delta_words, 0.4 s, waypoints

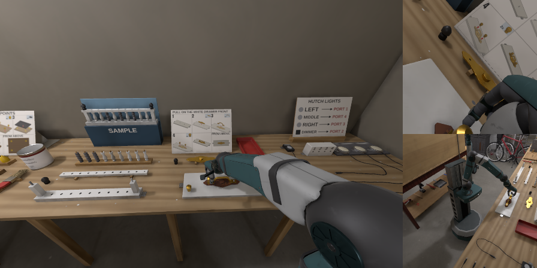R 42 546 469, 0 100 0, -27 0 96, 15, tips 14 25 124, 17 68 125, 7 43 71. Base. Head 12 31. Camera 1451, 0 52 86, 100 0 0

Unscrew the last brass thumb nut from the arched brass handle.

R close 15t498520496i501480495m500500500 B500500500 E500501
